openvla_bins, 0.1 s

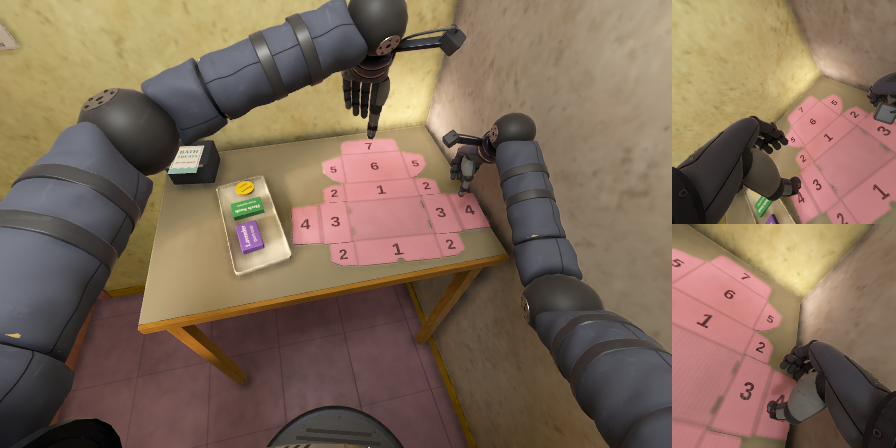R 310 -104 769, -1 70 71, 5 -71 70, 52, tips 15 13 125, 21 80 126, 4 80 125, -12 80 122, -28 83 109. L 66 -195 576, 0 64 77, -3 77 -64, 52, tips 15 -13 125, 21 -80 126, 4 -80 125, -12 -81 122, -28 -83 109. Base. Head 3 52. Camera 1444, 0 -61 -79

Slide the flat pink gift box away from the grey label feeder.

130 126 140 126 129 129 93 128 129 128 128 129 128 128 127 128 128 129 128 128 126 128 121 135 141 127 127 128 93 128 127 128 128 127 128 128 129 128 128 129 128 128 130 128 128 128 128 128 128
